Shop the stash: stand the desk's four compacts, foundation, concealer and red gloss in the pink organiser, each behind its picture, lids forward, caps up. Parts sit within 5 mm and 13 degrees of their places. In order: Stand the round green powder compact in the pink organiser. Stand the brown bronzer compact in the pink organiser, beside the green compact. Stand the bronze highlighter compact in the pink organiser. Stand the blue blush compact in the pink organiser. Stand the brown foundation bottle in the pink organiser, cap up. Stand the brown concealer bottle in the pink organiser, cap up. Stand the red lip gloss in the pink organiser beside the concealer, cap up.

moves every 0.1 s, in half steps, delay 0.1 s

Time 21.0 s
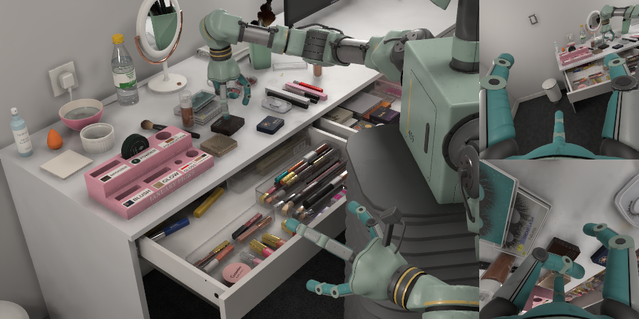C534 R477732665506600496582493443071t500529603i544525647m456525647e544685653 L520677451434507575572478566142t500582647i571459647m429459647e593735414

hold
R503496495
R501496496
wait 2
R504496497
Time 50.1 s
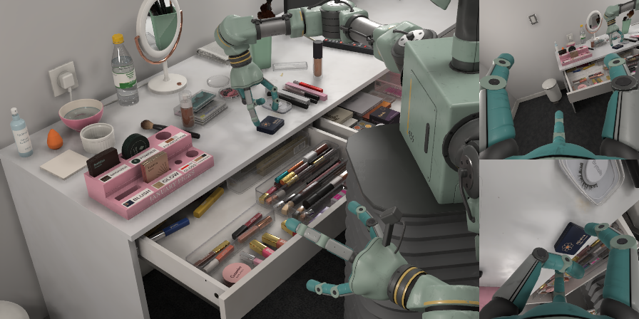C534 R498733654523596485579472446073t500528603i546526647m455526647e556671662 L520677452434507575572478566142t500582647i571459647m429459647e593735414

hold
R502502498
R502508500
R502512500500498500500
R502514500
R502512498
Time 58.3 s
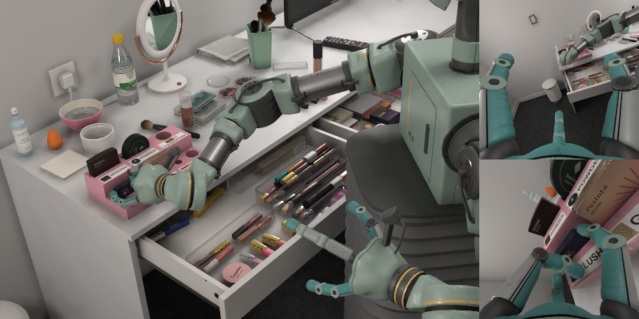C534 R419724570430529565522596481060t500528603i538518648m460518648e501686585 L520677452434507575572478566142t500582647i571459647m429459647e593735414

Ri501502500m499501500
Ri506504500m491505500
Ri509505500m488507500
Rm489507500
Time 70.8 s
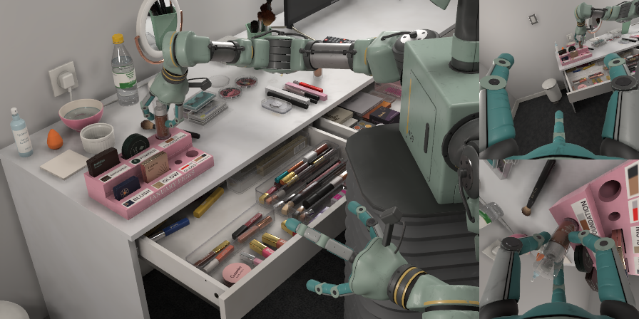C534 R437710617467589532474524407034t500476646i522513646m478512646e516678630 L520677452434507575572478566142t500582647i571459647m429459647e593735414

R506512497
R506512497
R506510497
R506510497
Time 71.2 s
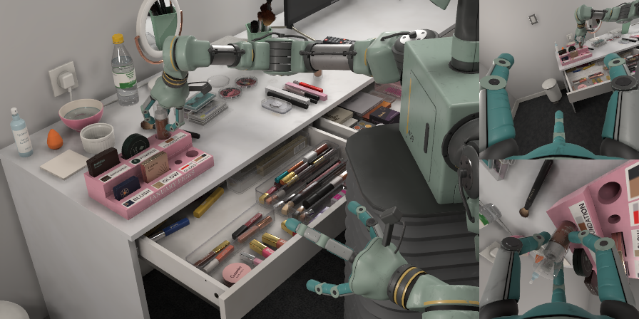C534 R437712617468589532474524407034t500476646i522513646m478512646e517679630 L520677452434507575572478566142t500582647i571459647m429459647e593735414

R506510497
R504510497
R504512497
R504512497
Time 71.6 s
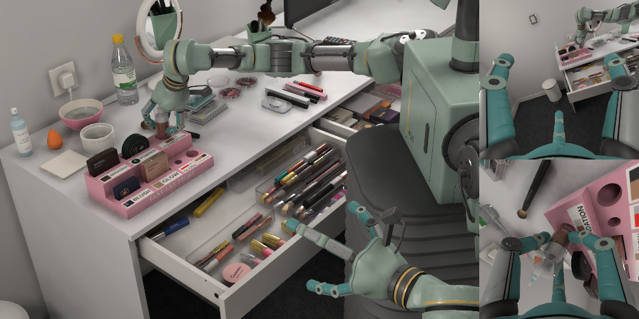C534 R437715617467589532474524406034t500476646i522513646m478512646e517681631 L520677452434507575572478566142t500582647i571459647m429459647e593735414

R506512497m521489490
R506508497
hold
R506496497
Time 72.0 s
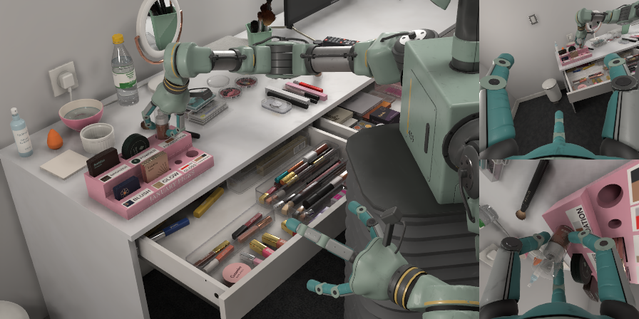C534 R437716617467589532474524407034t500476646i521513646m477512646e517682630 L520677451434507575572478566142t500582647i571459647m429459647e593735414

hold
hold
L504500497
Ri483490492
hold
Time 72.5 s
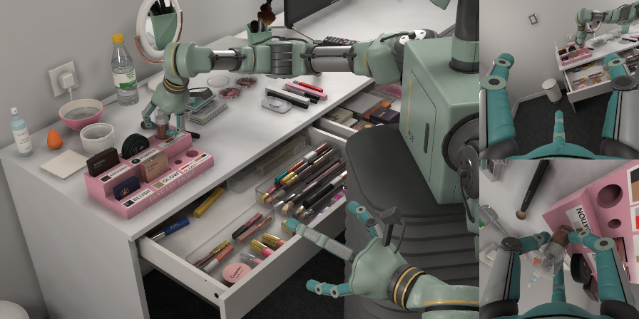C534 R437716617467589532474524407034t500476646i521513646m478512647e517681631 L520677452434507575572478566142t500582647i571459647m429459647e593735414

R503498495t500507497i491495496m511494496
Rt500499500i499500500m500499500
Rt500498500i501501500m499501500
Rt500498500i502502500m498502500
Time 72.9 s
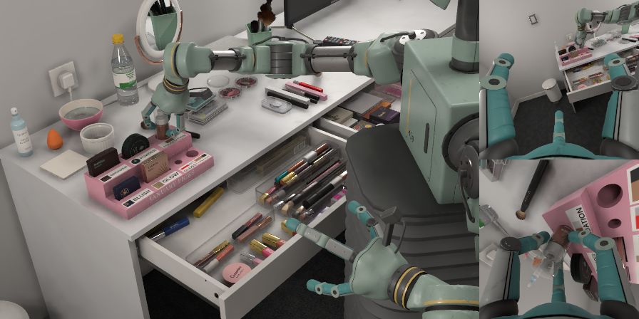C534 R437716617467589532474524407037t500474646i522513646m476512647e517681630 L520677452434507575572478566142t500582647i571459647m429459647e593735414

Rt500497500i503502500m498502500
Ri503502500m498502500
hold
Rt500499500m498501500
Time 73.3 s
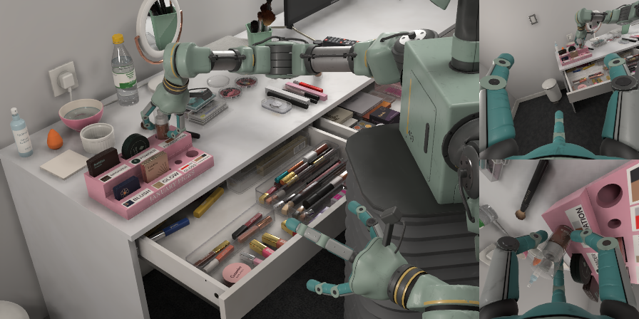C534 R437716617468589532474524407044t500470646i526515646m474514647e517682630 L520677452434507575572478566142t500582647i571459647m429459647e593735414

Rt500499500i501500500
Rt500498500i501500500m499501499
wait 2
Rm500501500
hold
R506494497t500497500i503502500m498502500
R511482494
R514464489
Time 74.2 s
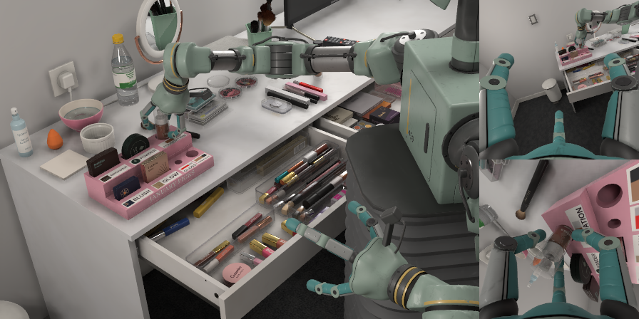C534 R437716617468589532474524407049t500467646i528516646m472516646e517682630 L520677452434507575572478566142t500582647i571459647m429459647e593735414

R521444482
R524430479
R531420480500502500500
R541418490
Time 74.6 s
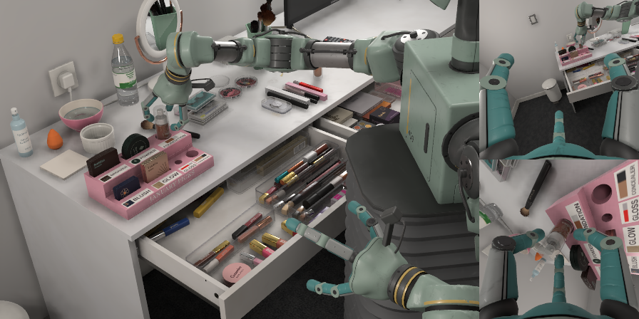C534 R440707614467589532474524407053t500466646i530517646m471517646e517677631 L520677452434507575572478566142t500582647i571459647m429459647e593735414

R563422522500506500500
R588430556500508502500
R611444589500510502500
R624454604500510502500
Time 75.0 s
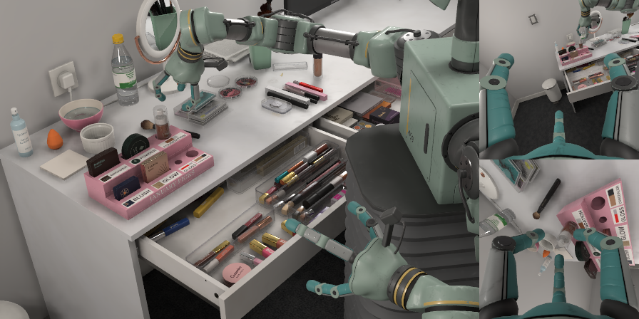C534 R450695619468589533471524407053t500466646i530517646m471517646e521668638 L520677451434507575572478566142t500582647i571459647m429459647e593735414

R631466609500510500500
R633472611500510500500
R633478611502508500500
R633482611502508500500
